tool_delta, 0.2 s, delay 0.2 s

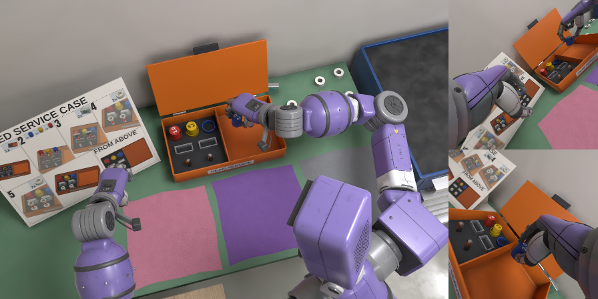R 7 1171 628, -21 96 19, -70 -29 65, 24, tips 15 27 124, 24 66 125, 6 66 125, -10 43 56. L -274 1098 391, 0 98 17, -1 17 -98, 37, tips 15 -20 124, 21 -73 126, 4 -73 125, -12 -73 121. Base. Camera 1300, -2 91 41, 100 3 0

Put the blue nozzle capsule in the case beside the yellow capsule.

R524541518499491527485t501515496i499493498m500494497r500499500 L500500500500500500499t500500500 B500500500
